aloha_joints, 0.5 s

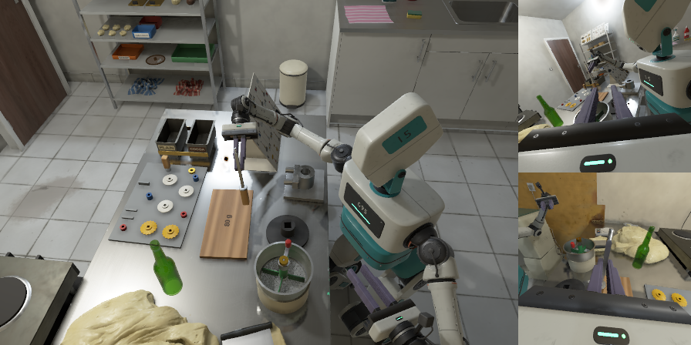R joints 69 76 -26 91 -48 81 -30, 467 -309 298, 43 82 -37, 86 -49 -9, 10. L joints 49 57 1 98 -33 89 -46, 361 230 328, -5 -100 -7, -98 6 -18, 32. Torso joints 201. Base. Camera 781 549 1210, -29 -63 -72, -90 44 -3
[0.856, 0.993, 0.019, 1.707, -0.579, 1.555, -0.804, 0.25, 1.205, 1.323, -0.461, 1.588, -0.832, 1.412, -0.526, 0.08, 0.201, 0.000, 0.000, 0.000]

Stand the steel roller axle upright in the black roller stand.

[0.856, 0.993, 0.019, 1.707, -0.579, 1.554, -0.804, 0.25, 1.094, 1.406, -0.427, 1.895, -0.761, 1.280, -0.554, 0.00, 0.201, 0.000, 0.000, 0.000]
